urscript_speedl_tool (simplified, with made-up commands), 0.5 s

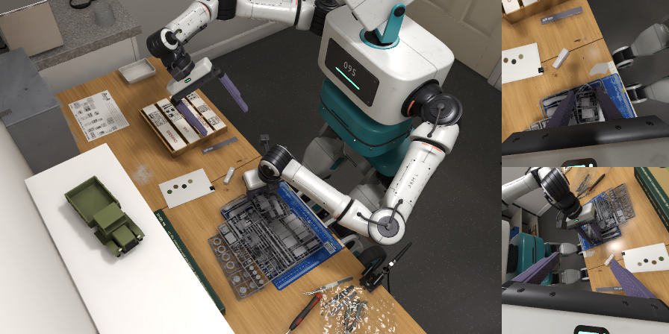R -56 880 849, 58 78 -25, -82 56 -15, 128. L 52 1084 750, -12 95 30, 93 0 37, 54. Base. Camera 1127, 2 79 61, 100 -2 0

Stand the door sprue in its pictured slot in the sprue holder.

right: speedl(in_tool([0.004, 0.000, 0.012, 0.01, 0.01, 0.01]), a=5)
right: rq_move(87)
left: speedl(in_tool([0.023, 0.000, -0.057, 0.02, -0.02, 0.05]), a=5)
left: rq_move(159)
set_base([0.000, 0.000, 0.000])
